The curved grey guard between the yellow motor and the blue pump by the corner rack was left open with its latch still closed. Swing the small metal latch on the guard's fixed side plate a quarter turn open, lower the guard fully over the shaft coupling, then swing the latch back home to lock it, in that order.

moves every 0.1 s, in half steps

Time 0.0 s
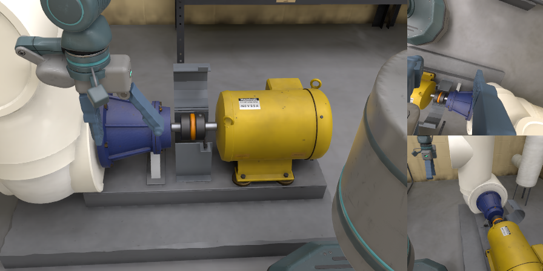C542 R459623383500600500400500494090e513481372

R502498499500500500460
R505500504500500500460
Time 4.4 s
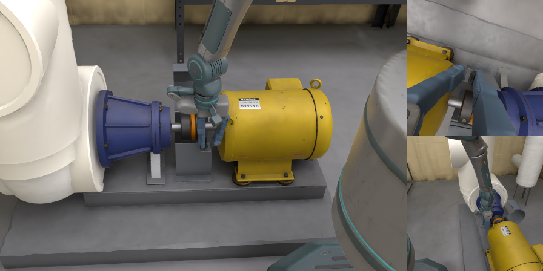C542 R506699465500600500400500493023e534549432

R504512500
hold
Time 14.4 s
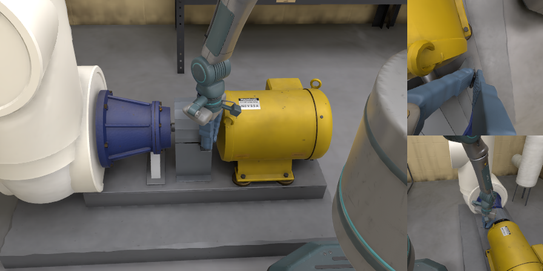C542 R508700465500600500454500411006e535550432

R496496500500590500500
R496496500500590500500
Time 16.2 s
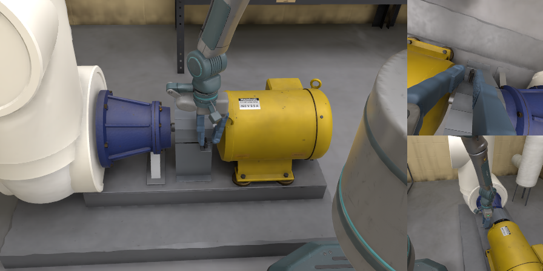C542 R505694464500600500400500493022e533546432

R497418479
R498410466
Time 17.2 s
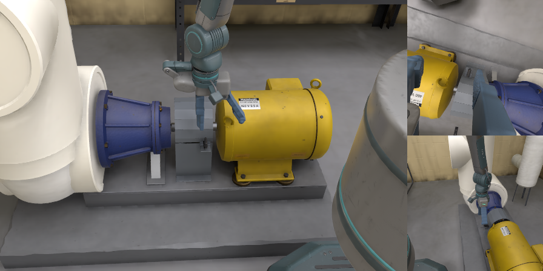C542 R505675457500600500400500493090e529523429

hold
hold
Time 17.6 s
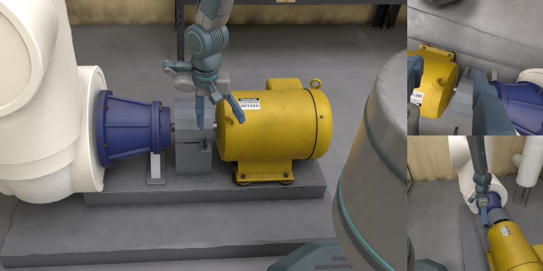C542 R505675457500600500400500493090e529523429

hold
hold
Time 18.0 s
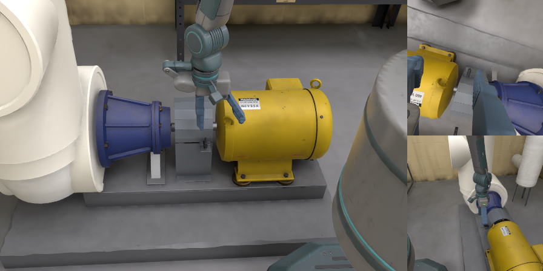C542 R505675457500600500400500493090e529523429

hold
hold
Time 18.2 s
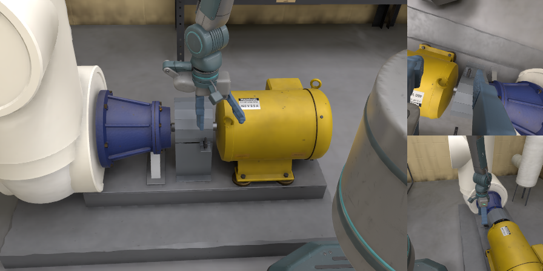C542 R505675457500600500400500493090e529523429

hold
hold
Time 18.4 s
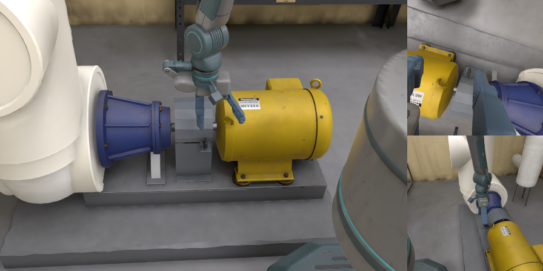C542 R505675457500600500400500493090e529523429

done
